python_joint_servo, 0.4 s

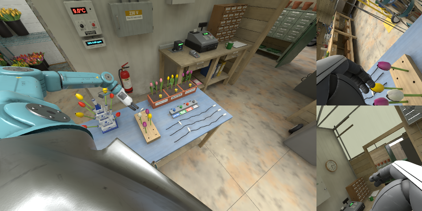R joints 95 50 -38 126 -127 79 -61, 435 -153 855, 57 79 -22, 81 -51 28, 96, tips 15 -12 123, 21 106 124, 4 106 125. L joints 27 83 -54 89 -49 53 53, 362 435 257, 39 -3 -92, 14 99 3, 35, tips 15 -22 124, 21 -72 125, 4 -72 126. Torso joints 522. Base. Head 34 49. Camera 83 44 777, 55 37 -75, 56 -83 0
right.servo_j([1.666, 0.876, -0.658, 2.199, -2.210, 1.371, -1.071])
right.gripper.move(0.096)
right.move_thumb(0.015, -0.012, 0.123)
right.move_index(0.021, 0.106, 0.124)
right.move_middle(0.004, 0.106, 0.125)
left.servo_j([0.474, 1.451, -0.943, 1.559, -0.847, 0.926, 0.917])
left.gripper.move(0.035)
left.move_thumb(0.015, -0.022, 0.124)
left.move_index(0.021, -0.072, 0.125)
left.move_middle(0.004, -0.072, 0.126)
torso.move(0.522)
base.move(0.000, 0.000, 0.000)
head.move(0.599, 0.849)

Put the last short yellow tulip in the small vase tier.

right.servo_j([1.663, 0.878, -0.658, 2.202, -2.211, 1.370, -1.070])
left.servo_j([0.670, 1.189, -1.031, 1.501, -1.106, 1.000, 1.174])
left.move_thumb(0.016, -0.022, 0.124)
left.move_index(0.021, -0.071, 0.125)
left.move_middle(0.004, -0.071, 0.126)
torso.move(0.523)
